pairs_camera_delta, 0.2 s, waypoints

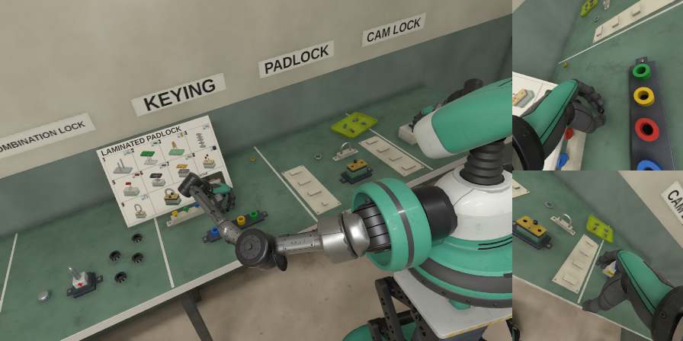R 601 -127 1124, 14 77 62, -39 -53 75, 82, tips 15 -2 124, 24 95 125, 7 95 125, -10 40 66, -22 39 59. L -109 139 1178, 13 77 63, -58 57 -58, 18, tips 15 -31 124, 24 -64 126, 6 -64 125, -10 -40 66, -22 -39 59. Camera 1701, -13 -77 -62

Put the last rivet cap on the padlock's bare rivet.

R: position x=+0 y=+0 z=+0 grip=+1 thumb thumb_x=+0 thumb_y=+0 thumb_z=+0 index index_x=+0 index_y=+0 index_z=+0 middle middle_x=+0 middle_y=+0 middle_z=+0 ring ring_x=+0 ring_y=+0 ring_z=+0 little little_x=+1 little_y=+1 little_z=-1 | L: position x=+0 y=+0 z=+1 rotation rx=+0.0 ry=+0.0 rz=+0.1 grip=-1 thumb thumb_x=+0 thumb_y=+0 thumb_z=+1 index index_x=+0 index_y=+2 index_z=+0 middle middle_x=+0 middle_y=+2 middle_z=+0 ring ring_x=+0 ring_y=+0 ring_z=+1 little little_x=+0 little_y=+0 little_z=+0
